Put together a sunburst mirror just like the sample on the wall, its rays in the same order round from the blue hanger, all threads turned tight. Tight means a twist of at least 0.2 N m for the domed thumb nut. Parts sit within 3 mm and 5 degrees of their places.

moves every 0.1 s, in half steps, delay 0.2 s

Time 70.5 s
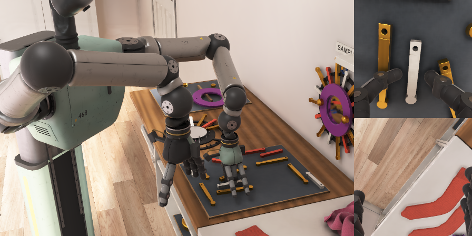C526 R490671500500600499557501582126t500425645i523574647m500574647r477574647e427576466 L533733594501600498475502597029t500524644i523397629m500478646r477397629e528631662

Lt500496500m500504500
L500500500t500495500
Lm500505500
L498500498t500495500m500505500
Lt500495500m500505500
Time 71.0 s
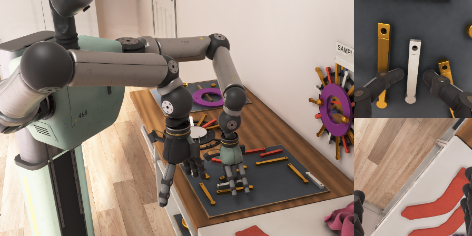C526 R490671500500600499557501582126t500425645i523574647m500574647r477574647e427576466 L533733594501600498475502597023t500522645i523397629m500481646r477397629e528631662

L498500498m500505500
Lt500495500m500505500
L498500498t500495500m500505500
Lm500505500
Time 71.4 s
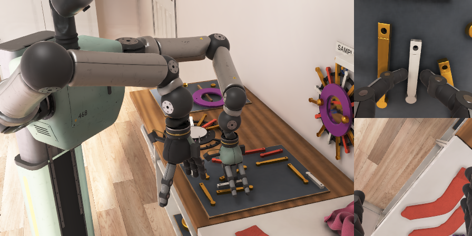C526 R490671500500600499557501582126t500425645i523574647m500574647r477574647e427576466 L533733594501600498475502597014t500518645i523397629m500486647r477397629e528631662

Lt500498499m500504498
Lt500494497i500504503m500511495r500502502
Lt500489495i500506505m500517491r500505505
Lt500487495i500506505m500518491r500507506
L498498500i500506505r500507506
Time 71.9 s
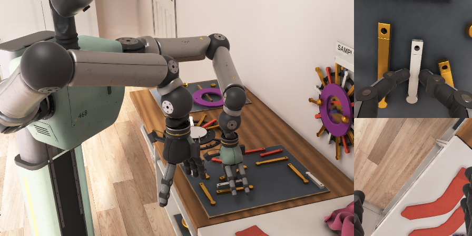C526 R490671500500600499557501582126t500425645i523574647m500574647r477574647e427576466 L533733594501600498475502597009t500516645i523398630m500489646r477398630e528631662

L498488500i500506505r500506505
L499476504i500507505r500507505
L499456521i500507504
L497444540500502500500i500507504
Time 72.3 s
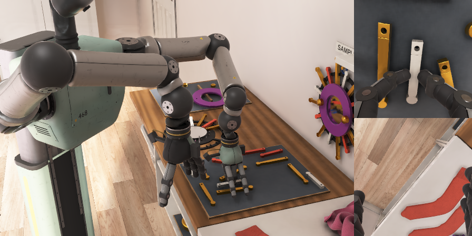C526 R490671500500600499557501582126t500425645i523574647m500574647r477574647e427576466 L533732594501600498475502597007t500515644i523405636m500490646r477405636e527631662

L496454563500504500500i500507504r500504502
L497472585502506500500i500507504r500504502
L497488601502506500500i500507504r500504502
L497494613500506500500i500506503r500505503
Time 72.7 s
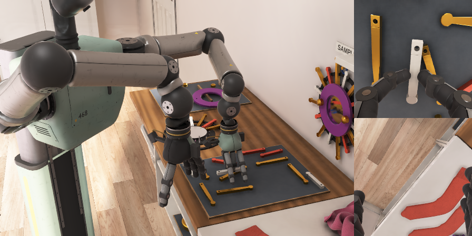C526 R490671500500600499557501582126t500425645i523574647m500574647r477574647e427576466 L533723602501600498477502597007t500515644i523413641m500490646r477411640e522627672

L495498620500506500500r500505503
L495498620502506500500
L495498620502506500500e407496560
L497498620500506500500e409498552
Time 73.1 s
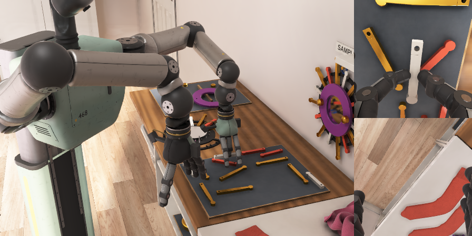C526 R490671500500600499557501582126t500425645i523574647m500574647r477574647e427576466 L533721626501600498481502598007t500515644i523421645m500490646r477417643e504625690

L496498618500506500500
L497498620502506500500
L497500620502508500500
L497498622502508500500
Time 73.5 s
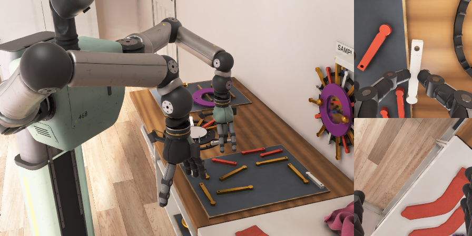C526 R490671500500600499557501582126t500425645i523574647m500574647r477574647e426577466 L532721653500600498486502599007t500515644i523421645m500490646r477419644e484624702

L498498615502506498500
L497498612502506498500
L495500595500506500500
L496504573500504500500
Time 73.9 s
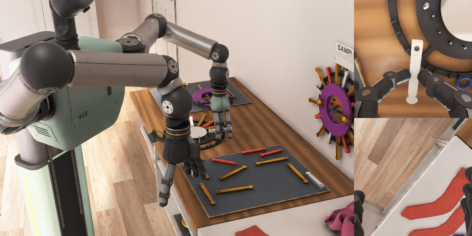C526 R490671500500600499557501582126t500425645i523574647m500574647r477574647e427577466 L532721678500600498491502600007t500515644i523421645m500490646r477419644e471620707

L498518546502502500500
L498530525502502500500
L498530511
L498522502
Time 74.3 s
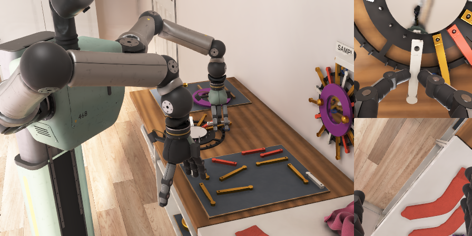C526 R490671500500600499557501582126t500425645i523574647m500574647r477574647e427577466 L532723695500600498494502600007t500515644i523421645m500490646r477419644e467618707

hold
L496502499
hold
hold
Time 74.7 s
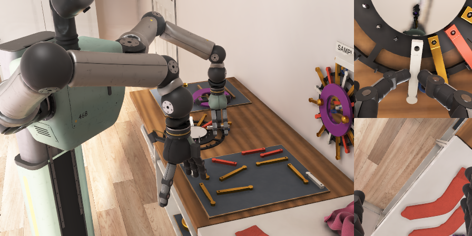C526 R490671500500600499557501582126t500425645i523574647m500574647r477574647e427577466 L532728696500600498495502600007t500515644i523421645m500490646r477419644e469619707

L499502496
L503508493
L501508496
L500506498
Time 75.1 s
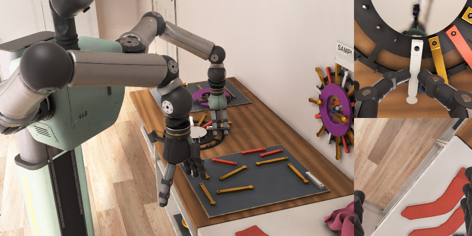C526 R490671500500600499557501582126t500425645i523574647m500574647r477574647e427577466 L532729696500600499495501600007t500515644i523421645m500490646r477419644e469619707

L498506500
L498508500e506512499
L498508498
L498506498
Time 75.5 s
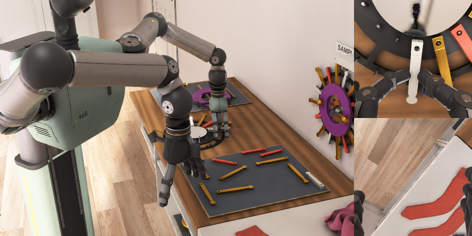C526 R490671500500600499557501582126t500425645i523574647m500574647r477574647e427577466 L532731695500600499495501600007t500515644i523421645m500490646r477419644e470619707

hold
L498500500
hold
hold
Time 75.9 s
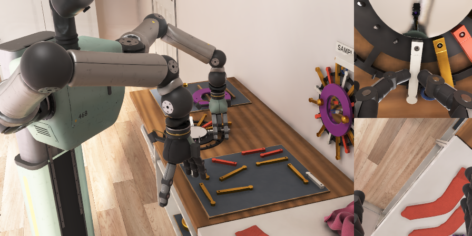C526 R490671500500600499557501582126t500425645i523574647m500574647r477574647e427577466 L532733695500600498495502600007t500515644i523421645m500490646r477419644e471621707

hold
L498498498t500494498m500509497
L498500498t500501500m500501500
Lm500499500
hold
Lt500501500m500499500
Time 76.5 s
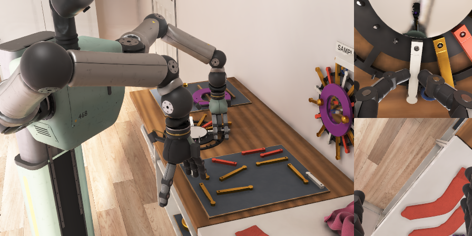C526 R490671500500600499557501582126t500425645i523574647m500574647r477574647e427577466 L532733695500600499495501600009t500516645i523421645m500489646r477419644e471621707

hold
Lt500505500i500498499m500495500r500499499
Lt500510500i500488493m500489500r500489493
Lt500508500i500486492m500491500r500487492
Lt500504500i500486492r500487491
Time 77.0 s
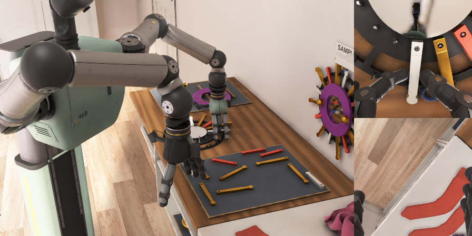C526 R490671500500600499557501582126t500425645i523574647m500574647r477574647e427577466 L532733695500600499495501600015t500519645i523420644m500486646r477419644e471621707

Li500488492m500497500r500488491
Lt500499500i500490492r500491493
Li500494495r500493494
hold
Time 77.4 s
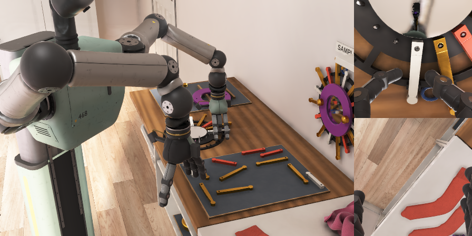C526 R490671500500600499557501582126t500425645i523574647m500574647r477574647e427577466 L532733695500600498495501600029t500525645i523403634m500478646r477403634e471621707

L498496500i500496496r500498498
L498494500
L496490501i500498498
L496480499i500496496
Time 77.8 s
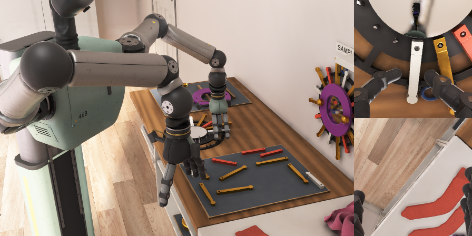C526 R490671500500600499557501582126t500425645i523574647m500574647r477574647e427577466 L532733695500600498495502600029t500524645i523399631m500477646r477398630e471621706

L496466493i500496496
L498454482
L498456464
L497470441500498500500
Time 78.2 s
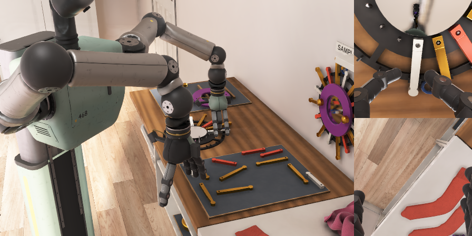C526 R490671500500600499557501582126t500425645i523574647m500574647r477574647e427577466 L532728695500600499495501600029t500524645i523400632m500477646r477398629e469620707

L497486415500496500500
L497494388498496500500e537518491
L497498371498496500500
L496498366500496500500
